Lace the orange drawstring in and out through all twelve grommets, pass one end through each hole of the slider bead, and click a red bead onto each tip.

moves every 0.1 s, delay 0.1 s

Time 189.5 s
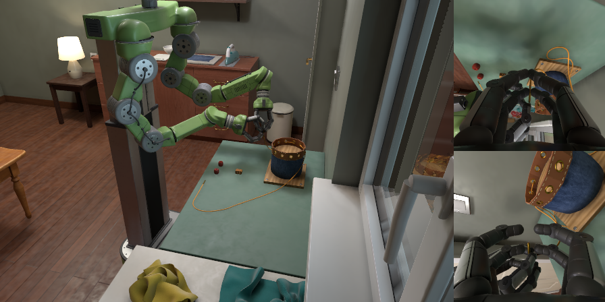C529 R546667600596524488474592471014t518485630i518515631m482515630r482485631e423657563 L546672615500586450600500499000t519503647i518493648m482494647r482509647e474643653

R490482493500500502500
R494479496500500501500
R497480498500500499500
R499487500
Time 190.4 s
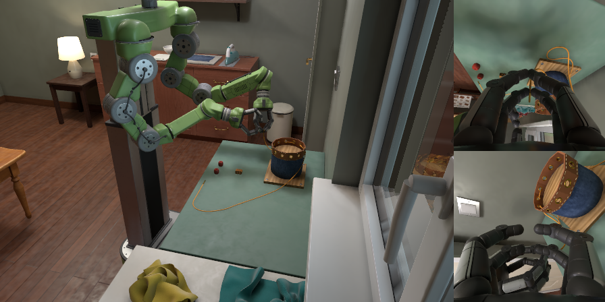C529 R542658598596525488473592471014t518485630i518515631m482515630r482485631e420655561 L546672615500586450600500499000t519503647i518493648m482494647r482509647e474643653

Rt500484513i500521514m500520515r500480515
Rt500463517i500542517m500541517r500458517
Rt500451511i500549511m500549511r500451511
Rt500460503i500535503m500535503r500465503
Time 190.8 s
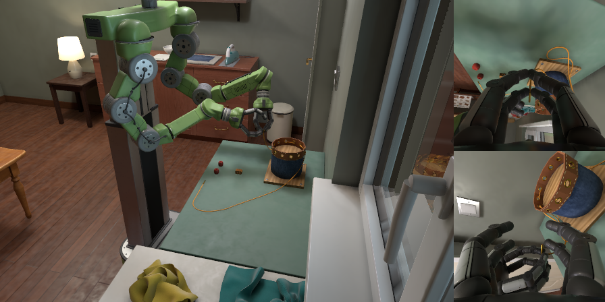C529 R542658598596525488473592471070t518458647i518544648m482544648r482456648e420655561 L546672615500586450600500499000t519503647i518493648m482495647r482509647e474643653

Rt500477498i500521498m500521498r500479498
Ri500509498m500509498r500491498
hold
Rr500498499
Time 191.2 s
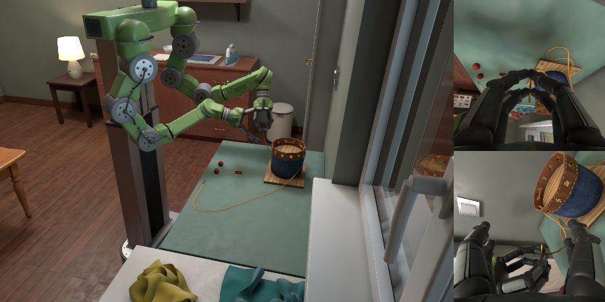C529 R542658598596525488473592471126t518426647i518573647m482573647r482427647e420655561 L546672615500586450600500499000t519503647i518493648m482495647r482509647e474643653

hold
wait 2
Rt500505500i500496500m500496500r500504500
Rt500510500i500490500m500491500r500510500
Rt500512500i500489500m500489500r500511500
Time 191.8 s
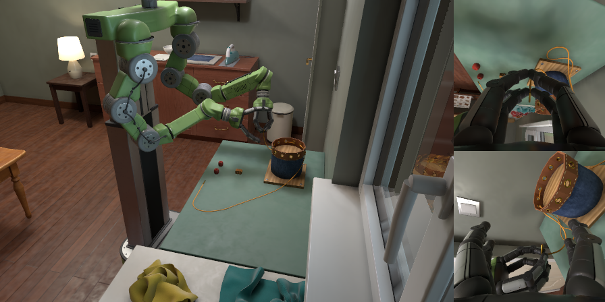C529 R542658598596525488473592471126t518429647i518571647m482571647r482429647e420655561 L546672615500586450600500499000t519503647i518493648m482495647r482509647e474643653

Rt500510499i500490499m500490499r500511499
Rt500507499i500490499m500490499r500511499
Rt500505500i500489500m500490500r500511500
Rt500505500i500488500m500488500r500512500
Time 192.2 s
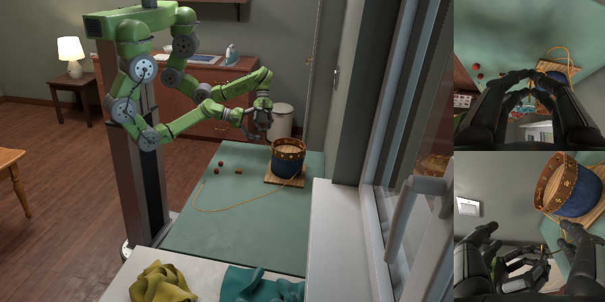C529 R542658598596525488473592471101t518441646i518558647m482558647r482442647e420655561 L546672615500586450600500499000t519503647i518493648m482495647r482509647e474643653

Rt500506500i500487500m500488500r500513500
Rt500508500i500488500m500489500r500512500
Rt500508500i500488500m500488500r500512500
Rt500509500i500488500m500488500r500512500
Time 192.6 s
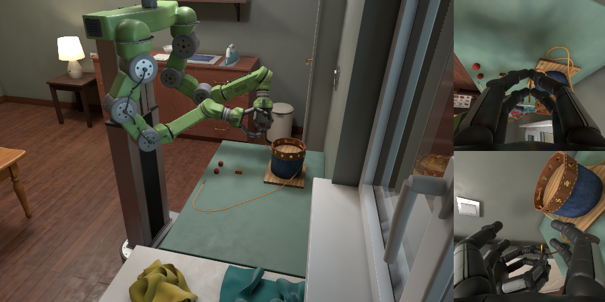C529 R542658598596525488473592471076t518450646i518542647m482543647r482458646e420655561 L546672615500586450600500499000t519503647i518493648m482495647r482509647e474643653

Rt500509500i500488500m500488500r500512500
Rt500509500i500488500m500488500r500512500
Rt500511500i500488500m500488500r500512500
Rt500512500i500488500m500488500r500512500
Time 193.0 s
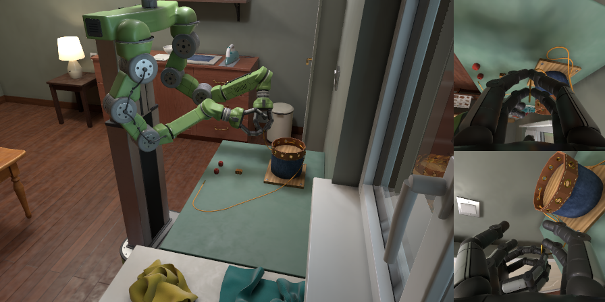C529 R542658598596525488473592471054t518460646i518530647m482531647r482470647e420655561 L546672615500586450600500499000t519503647i518493648m482495647r482509647e474643653

Rt500512500i500488500m500488500r500512500
Rt500512500i500495500m500489500r500505500
Rt500512500i500495500m500494500r500505500
Rt500512500i500496500m500496500r500504500
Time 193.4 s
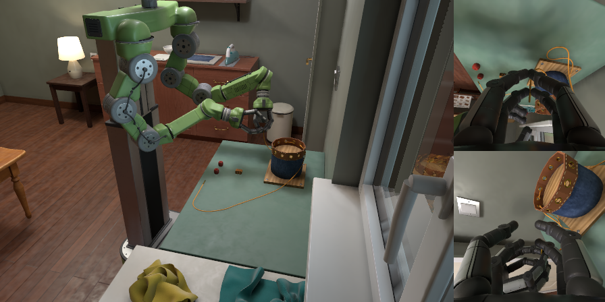C529 R542658598596525488473592471025t518476647i518517647m482516647r482483647e420655561 L546672615500586450600500499000t519503647i518493648m482495647r482509647e474643653

Rt500505499i500490497m500490497r500510497
Rt500501500i500499500m500499500r500501500
Rt500502499i500498499m500498499r500502499
Rt500512496i500486494m500487494r500513494
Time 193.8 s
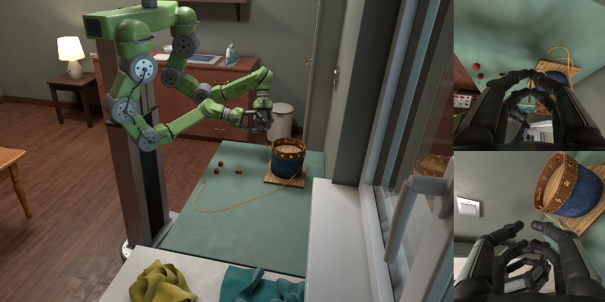C529 R542658598596525488473592471011t518484646i518510645m482509646r482490645e420655561 L546672615500586450600500499000t519503647i518493648m482495647r482509647e474643653

Rt500503501i500501501m500502501r500498501
Rt500503499i500495498m500496498r500505498
Rt500496502i500508503m500507502r500494502
hold
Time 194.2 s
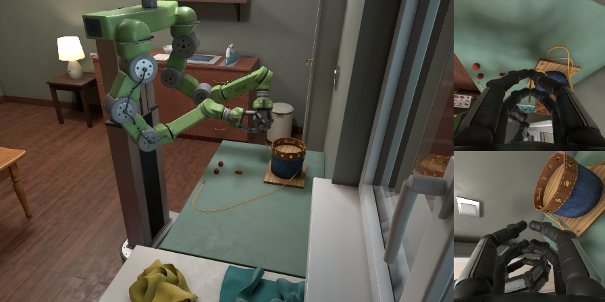C529 R542658598596525488473592471002t518489646i518507645m482508645r482491645e420655561 L546672615500586450600500499000t519503647i518493648m482495647r482509647e474643653

Rr500495502
hold
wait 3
L500499500
L501498502500499500500
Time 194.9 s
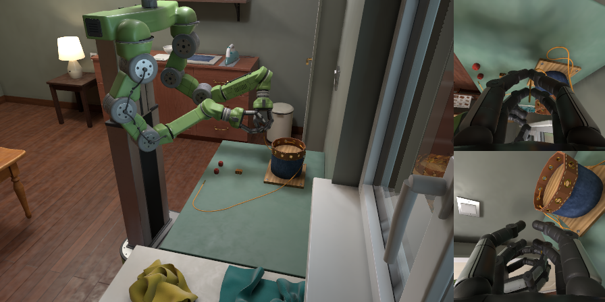C529 R542658598596525488473592471010t518487646i518513646m482513646r482487646e420655561 L546672615500586450600500499000t519503647i518493648m482495647r482509647e474643653

L502497504501498501500
L503496506501497501500
L504495508502496501500
L506494509503495500500
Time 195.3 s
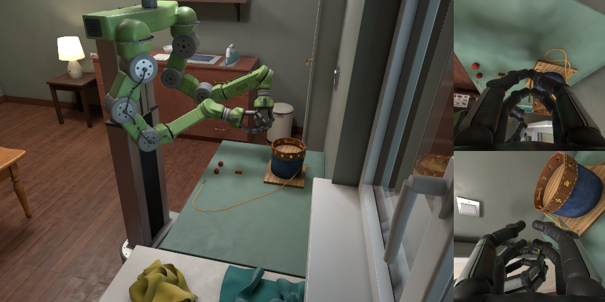C529 R542658598596525488473592471010t518487646i518513646m482513646r482487646e420655561 L547671616500587450600501501000t519503647i518493648m482495647r482509647e475642654

R500499499500500501500 L507492509504493501500
R502499496501499506500 L508492509504491501500
R506499493501497513500 L509492507505490501500
R510498489502496520500 L508493504506489501500
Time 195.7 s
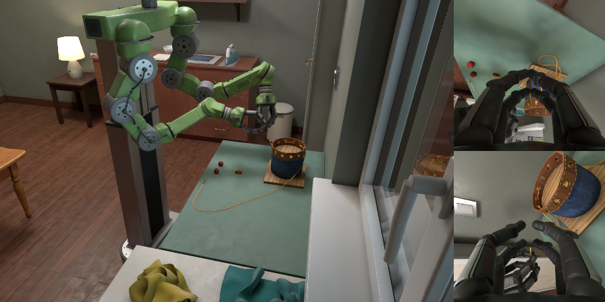C529 R543658597595530489468590471010t518487646i518513646m482513646r482487646e420654562 L551668621504589455599502513000t519503647i518493648m482495647r482509647e476640654

R514497486502494525500 L506495497506488502500
R517496484503492529500 L503498488505487501500
R519496483504491532500 L500501481505487501500
R520496482504490533500 L499502478504487500500
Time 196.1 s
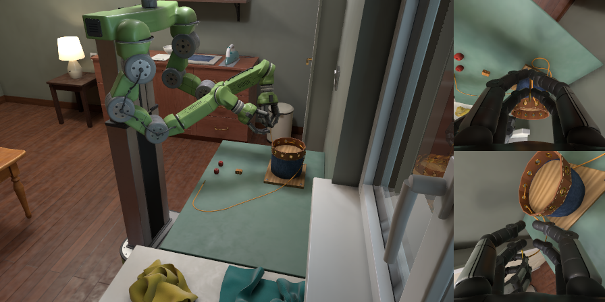C529 R549658591579562498441575470010t518487646i518513646m482513646r482487646e430648566 L554667618509593464596502530000t519503647i518493648m482495647r482509647e478638652

R521496480504490533500 L498501477504489500500
R521497480504490532500 L497503478503491500500
R520497481504490530500 L496504479502493500500
R518498482504491528500 L495505481501495500500
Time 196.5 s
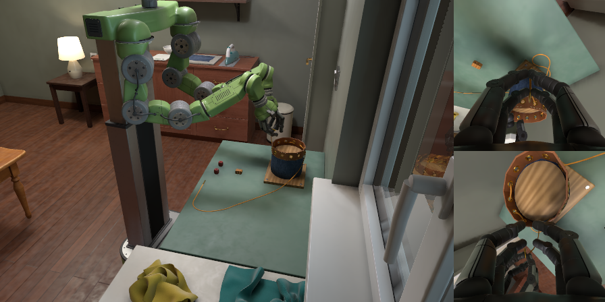C529 R558658584543589511418544463010t518487646i518513646m482513646r482487646e456633568 L553668610514595470590501544000t519503647i518493648m482495647r482509647e477639649

R516499484504492526500 L495504483501496500500
R514499486504493523500 L497503487501497500500
R514498487504493521500 L498503489500498500500
R512499489504494519500e551460491 L499504491500498500500e501500498
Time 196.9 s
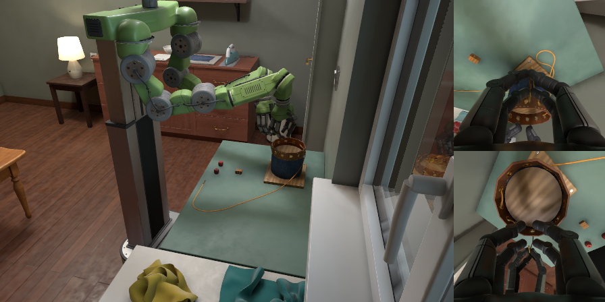C529 R563659578511598519412519456010t518487646i518513646m482513646r482487646e480613564 L552670604515595473588500548000t519503647i518493648m482495647r482509647e476640647

R509503492503495515500 L500506491
R505510495502497510500 L500506491500499500500
R501517498e513492498 L500505492e505506496
R499521500 L501505493
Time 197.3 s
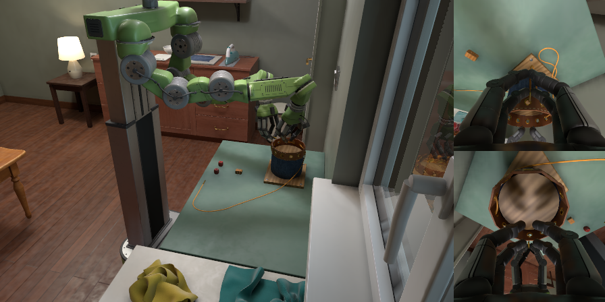C529 R567662575485596524414499449010t518487646i518513646m482513646r482487646e497600561 L553673599515595473586500550000t519503647i518493648m482495647r482509647e477640646

R498521501500500499500 L501505495
R498517502 L502504495
R498511501 L501503497
hold
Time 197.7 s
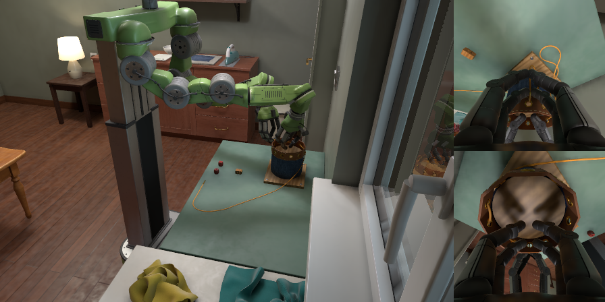C529 R567670575486596524414500449010t518487646i518513646m482513646r482487646e498602561 L554675597515595473586500550000t519503647i518493648m482495647r482509647e478642645

R498500500
L498500499
hold
R499499500
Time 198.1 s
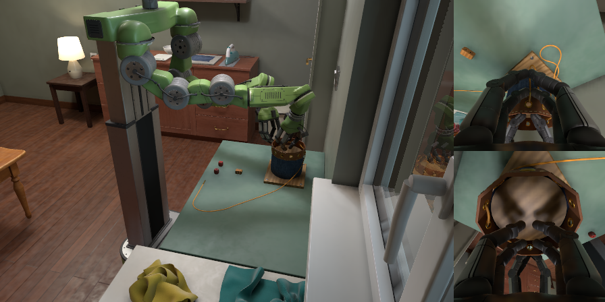C529 R567671575486596524414500449010t518487646i518513646m482513646r482487646e498604562 L554676597515595473586500550000t519503647i518493648m482495647r482509647e478642645

hold
L500499500
hold
hold
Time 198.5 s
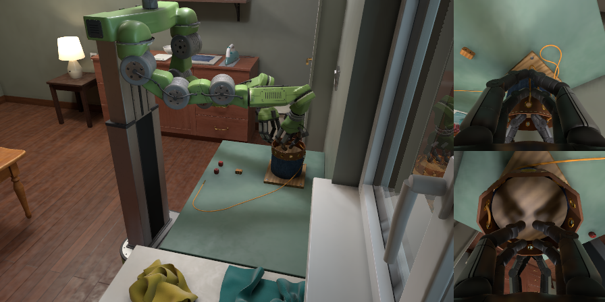C529 R567671575486596524414500449010t518487646i518513646m482513646r482487646e498604562 L554675597515595473586500550000t519503647i518493648m482495647r482509647e478642645

hold
hold
R497499500
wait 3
L498497498503500501500
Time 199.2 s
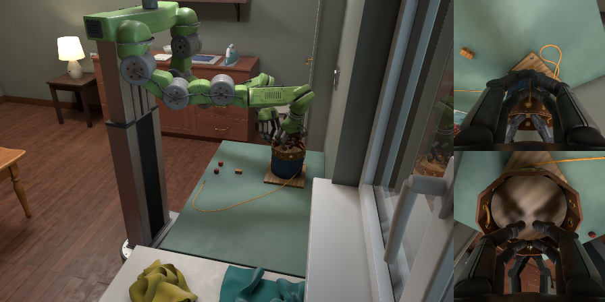C529 R566671575486596524414500449010t518487646i518513646m482513646r482487646e498604562 L554675597515595473586500550000t519503647i518493648m482495647r482509647e478642645

L498494497505499502500
L500494494
R498500500 L501496493502500501500
R495503503499500499500 L503497492
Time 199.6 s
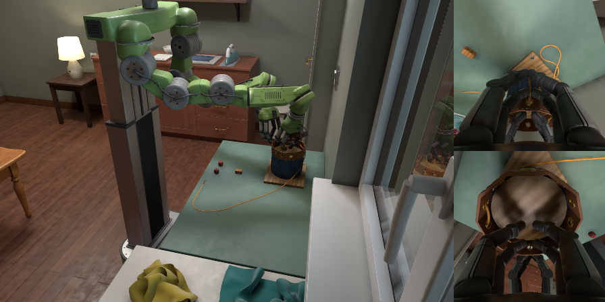C529 R566671575486596524414500449010t518487646i518513646m482513646r482487646e498604562 L554674596514596477586500551000t519503647i518493648m482495647r482509647e480640643

R493506507497500498500e491514506 L503498492
R492505509 L504499491
R493501508 L503499492
R495499505 L502498495
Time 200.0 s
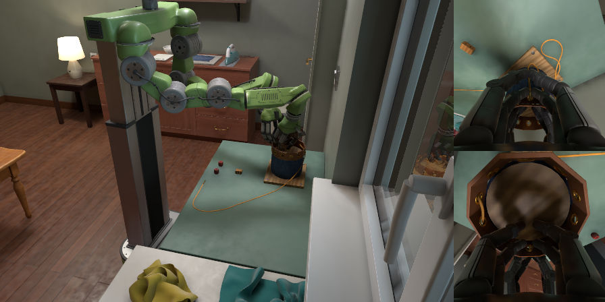C529 R565673578488597521414500450010t518487646i518513646m482513646r482487646e495608563 L556674592513597478586500551000t519503647i518493648m482495647r482509647e483639641

hold
Rm500501501
hold
Rt500501500i500499500m500501501r500501500
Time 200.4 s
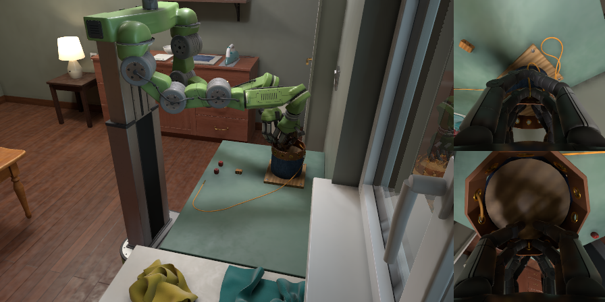C529 R564673578488597521414500449010t518487646i518513646m482512646r482487646e494608564 L557673592513597478586500551000t519503647i518493648m482495647r482509646e484639640

Rt500505500i500495500m500496500r500504500
hold
Rt500505500i500495500m500496500r500505500
Rt500505500i500495500m500499500r500500501
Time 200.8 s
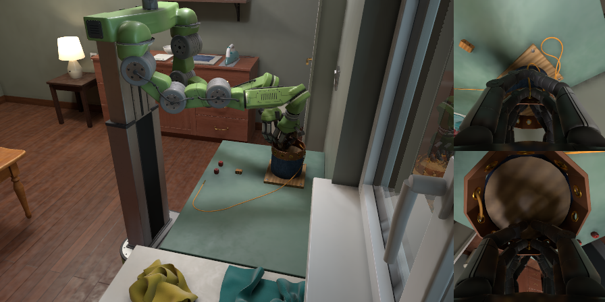C529 R564673578487597521414500449002t518491646i518509647m482508646r482490647e494608564 L557673592513597478586500551000t519503647i518493648m482495647r482509647e484639640

Rt500501499i500498499m500499499r500502499
Rt500503498i500494497m500494497r500507496
Rt500506496i500490494m500489495r500513494
Rt500506497i500491495r500511495
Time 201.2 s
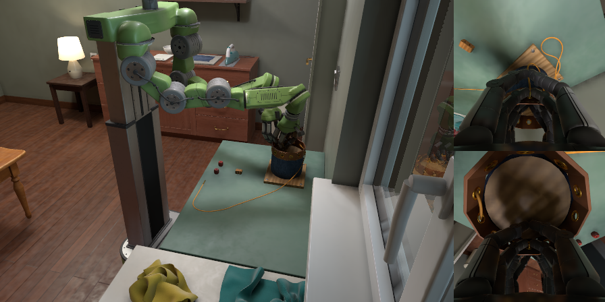C529 R564673579487597521414500449000t518493646i518506646m482508646r482491646e494608564 L557673592513597478586500551000t519503647i518493648m482495647r482509646e484639640

Rt500501500i500498499m500496499r500504499
Rt500501500m500497499
hold
Rr500505498
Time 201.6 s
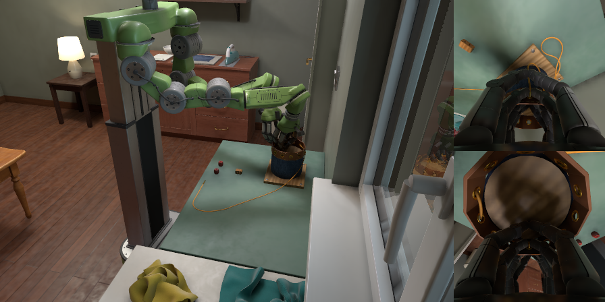C529 R564673579488597521414500449000t518493646i518506645m482507646r482491647e494608564 L557673592513597478586500551000t519503647i518493648m482495647r482509646e484639640

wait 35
Lt500490495i500515493m500513494r500487495
Lt500498497i500507496m500505497r500494497
Lt500508499i500497498m500495499r500502499
Lt500511499i500492499m500491500r500506500
Lt500509500m500490500
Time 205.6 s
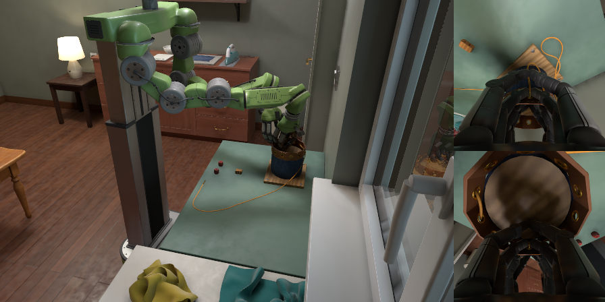C529 R564673579488597521414500449000t518493646i518506645m482507646r482491646e494608564 L557673592513597478586500551000t519506647i518493647m482493646r482510646e484639640

L499499499m500490501r500506501
Lm500492501r500505501
Lm500494501r500505501
Lm500495501r500505501
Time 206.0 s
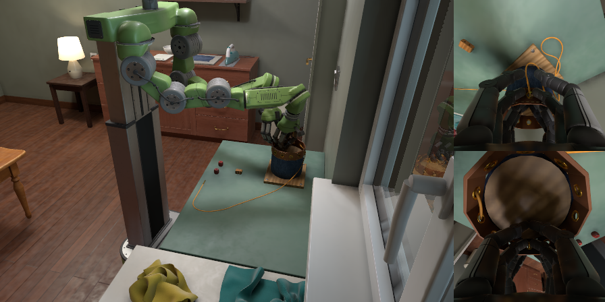C529 R564673579488597521414500449000t518493646i518506645m482507646r482491646e494608564 L557674592513597478586500551014t519515647i518485647m482485646r482514646e484639640

hold
L499498500
L498496501m500497501r500503501
R499500499 L496492504m500498501
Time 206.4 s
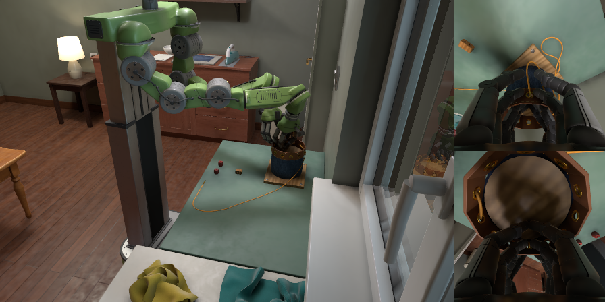C529 R564673579488597521414500449000t518493646i518506645m482507646r482491646e494608564 L557673592513597478586500551014t519515647i518485647m482483646r482516646e484639640

R501499496 L494488507m500500501r500501501
R502498493 L494485510499498501500m500503500r500498500
R503498491499501499500 L497483511498495502500m500504499
R501497491497503498500 L501483512497490503500r500497499
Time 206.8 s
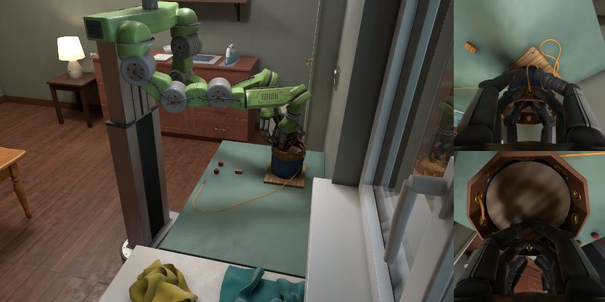C529 R565673577488597521414500449000t518493646i518506646m482508646r482491646e495608563 L555669594513597478586500551014t519515647i518485647m482482647r482518647e483637641

R499495492495506496500 L505484513495484505500
R496494494493508495500 L509486514493478508500m500501500
R495494496491509494500 L512487513492474510500
R495493497490509494500 L513487512492472511500
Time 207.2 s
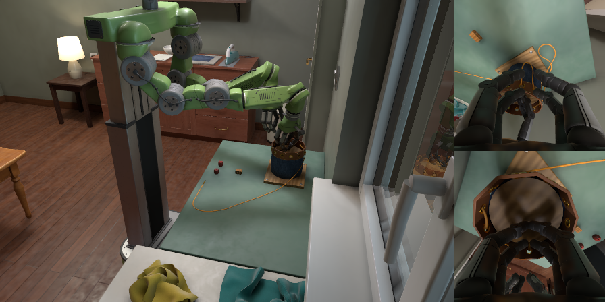C529 R566671574493599516410501456000t518493646i518506646m482508646r482491646e492610563 L557663599512596474573510568014t519515647i518485647m482485646r482515647e484633643

R494493496490510494500 L513488511492471511500
R494492495491511494500 L513489510492470512500
R494492495491510494500 L512491508492470512500
R494492495490510494500 L511491507493471512500
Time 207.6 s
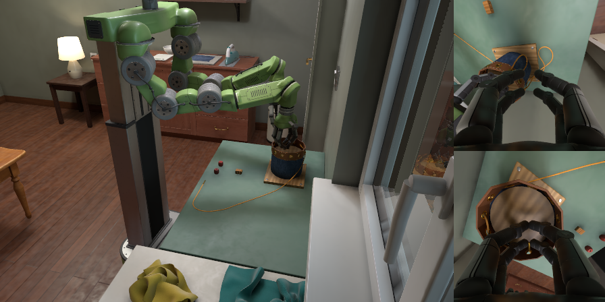C529 R564669572503600504406504467000t518493646i518506646m482508646r482491646e485614566 L562659603509594467542526587014t519515647i518485647m482485646r482515646e488627645

R493491494490510494500 L510491506493471513500
R492489494490510494500 L510491505494471514500
R491488493490510494500 L508492504494472514500
R491488493490510494500 L507493502495473514500
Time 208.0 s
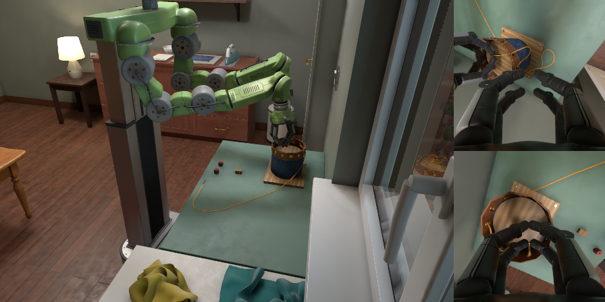C529 R562665569512599488402510482000t518493646i518506646m482508646r482491646e479617569 L568655606506592460491540591014t519515647i518485647m482485646r482515646e492621647

R490486491490510494500 L506493501496472514500
R489484489491510494500 L505493500497472514500
R488482487492509495500 L504494499497473514500
R489481484493507496500 L503495497497474514500
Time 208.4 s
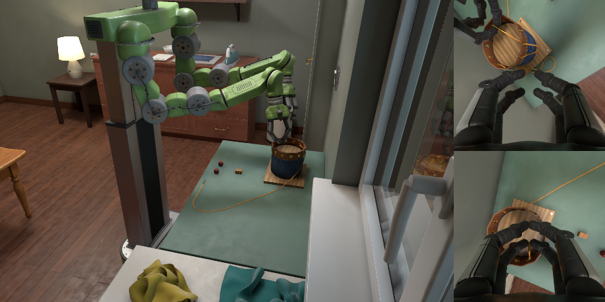C529 R559659565518594473402517494000t518493646i518506646m482508646r482491646e473619571 L571652607504590457449539577014t519515647i518485647m482485646r482515646e495616648

R491481482495505498500 L502495495497474515500
R493483483499504498500 L501495494498474515500
R494486490503505497500 L501495493499474515500
R494492501507508495500 L500496492500474515500
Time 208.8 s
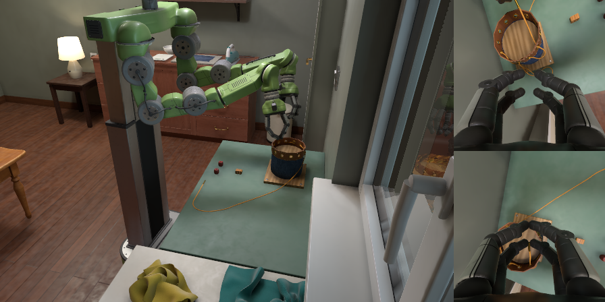C529 R556652559520592465402521501000t518493646i518506646m482508646r482491646e470619570 L572651605501589454418527550014t519515647i518485647m482485646r482515646e497611648

R494497514512513492500 L499496490500475516500
R493500520516517491500 L498496489501475515500
R491502521519520492500 L497496488501476515500
R489503518521520494500 L496496486502476515500
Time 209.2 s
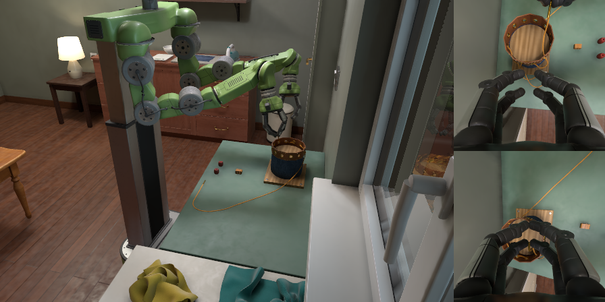C529 R554650563524594476407530521000t518493646i518506646m482508646r482491646e466618569 L573649602498589454402506517014t519515647i518485647m482485646r482515646e499606646

R488504513522520495500 L496496484502476516500
R486505508523519497500 L495497482503476516500
R485507503523518499500 L495497481504476515500
R484508498524517501500 L494497480504476515500
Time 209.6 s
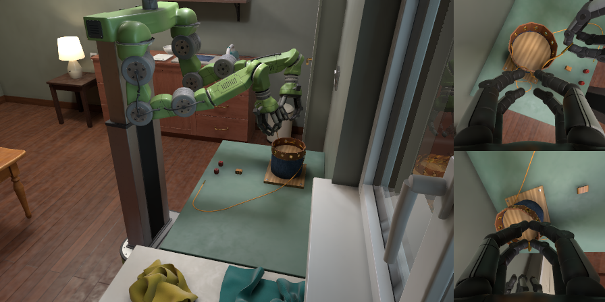C529 R549652570528596497420525554000t518493646i518506646m482508646r482491646e460619566 L571648596493589456403484483014t519515647i518485647m482485646r482515646e502604643

R484508494524517503500 L494497480505477515500
R485508491525516504500 L494497478505477515500
R487509490527516505500 L493497477506477515500
R489509490528517504500 L493498476506477515500
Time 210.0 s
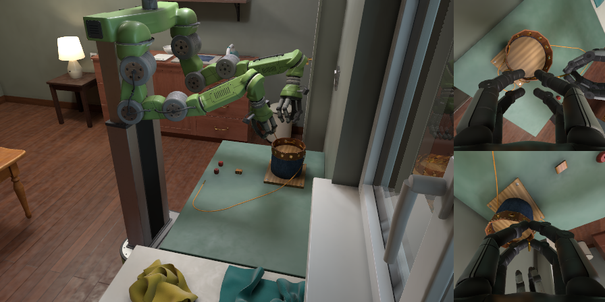C529 R544655569527594519434504575000t518493646i518506646m482508646r482491646e453621560 L570648588488590459416469455014t519515647i518485647m482485646r482515646e505603638

R491509491528518503500 L493498475507478514500
R494509493528519502500 L492498475507479513500
R498509495529520501500 L492498477507482512500
R501509499528521499500 L492500478506484510500
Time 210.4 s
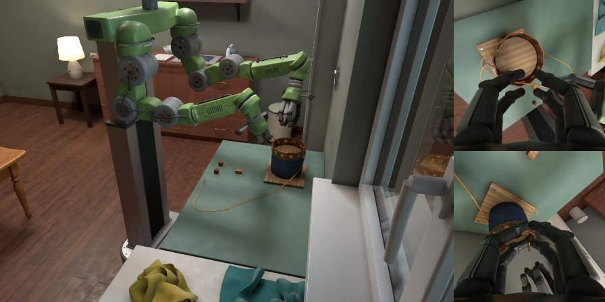C529 R540659566533580550457465584000t518493646i518506646m482508646r482491646e447625555 L567647577481591463446459426014t519515647i518485647m482485646r482515646e508601632

R505509502527521497500 L492503480506487508500
R509507505524521495500 L492507484504491506500
R512504506519520494500 L493510489502496503500
R510502506512516495500 L495511495
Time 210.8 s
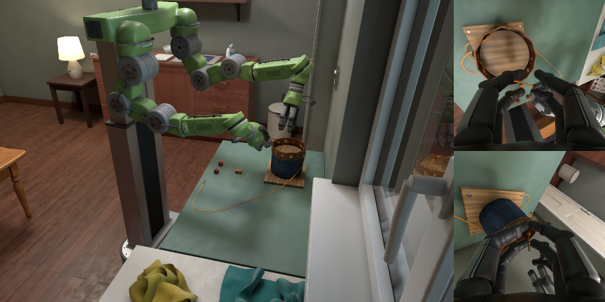C529 R543661566552557564480435574000t518493646i518506646m482508646r482491646e439632556 L564648569476591467466460415014t519515647i518485647m482485646r482515646e511600626

R505501505506508497500 L497506499
R502499503 L499503501
Re502526499 Le504523498
Re502525500 L499500500
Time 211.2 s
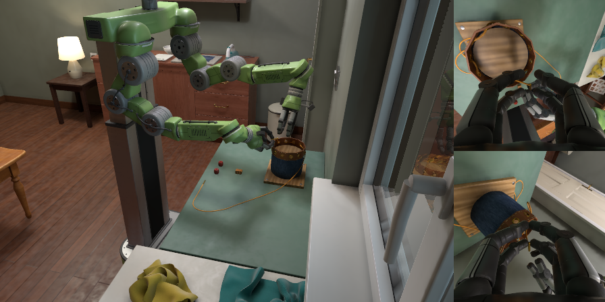C529 R547662568563547562487428568000t518493646i518506646m482508646r482491646e435635557 L563652567476591467467460414014t519515647i518485647m482485646r482515646e510602625

Re501525499
Re501525499
Re501525499
R499500501500501500500
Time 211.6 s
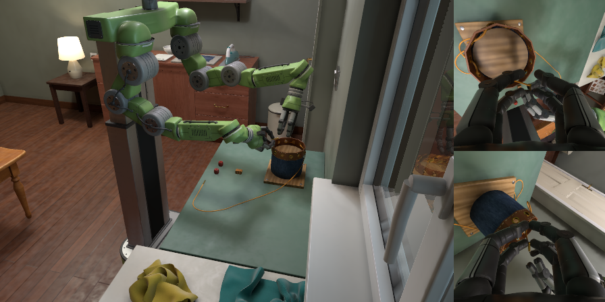C529 R547662568563547562487428568000t518493646i518506646m482508646r482491646e435635557 L563652567476591467468460414014t519515647i518485647m482485646r482515646e511608625

R499500501
hold
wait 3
R500499501
L499499502
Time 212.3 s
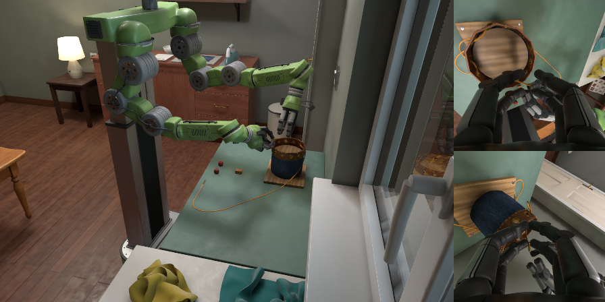C529 R547662568564547561487428568000t518493646i518506646m482508646r482491646e435635558 L563652567476591467467460414014t519515647i518485647m482485646r482515646e511607625

hold
hold
hold
L497504497500502501500
